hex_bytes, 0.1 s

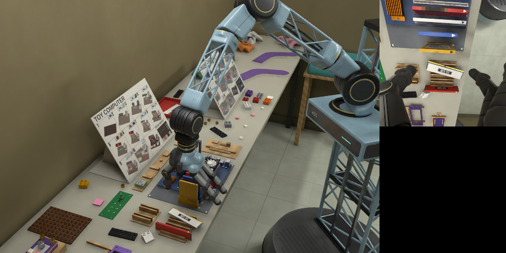R 2 915 1140, 1 100 3, 92 0 -38, 118, tips 0 -72 176, 30 124 157, 0 70 178, -30 124 157. Camera 1015, 1 50 87, 100 -1 0

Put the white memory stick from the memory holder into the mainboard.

7F08068168007FE81D38F800814807800800800800800800800800800
